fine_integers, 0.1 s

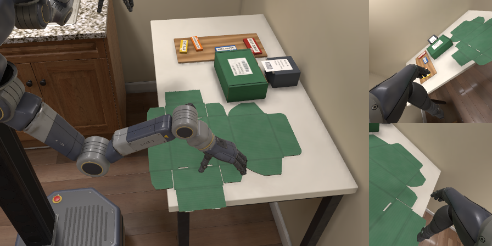R 646 -278 118, -2 -5 -100, 100 1 -2, 96, tips 15 -12 123, 21 106 124, 4 106 125, -13 107 122, -28 104 102. L 344 370 311, 0 0 -100, -100 0 0, 96, tips 15 12 123, 21 -106 124, 4 -106 125, -13 -107 122, -28 -104 102. Base. Camera 459 -928 973, 8 70 -71, 99 -12 0
64563,-27771,11780,21870,22183,-742,9600,1495,-1204,12306,2111,10567,12423,395,10635,12532,-1254,10670,12162,-2815,10437,10222,34435,37015,31053,22197,-22192,2,9600,1502,1201,12308,2110,-10567,12423,400,-10621,12530,-1255,-10690,12154,-2815,-10437,10222,0,0,0

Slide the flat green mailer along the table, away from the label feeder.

63660,-28951,9523,22305,22452,-676,9600,1492,-1200,12307,2112,10562,12425,393,10631,12533,-1256,10666,12164,-2815,10434,10224,34433,37034,31028,22199,-22201,2,9600,1502,1200,12308,2111,-10567,12423,400,-10621,12530,-1255,-10690,12154,-2815,-10437,10222,-10,-4,0
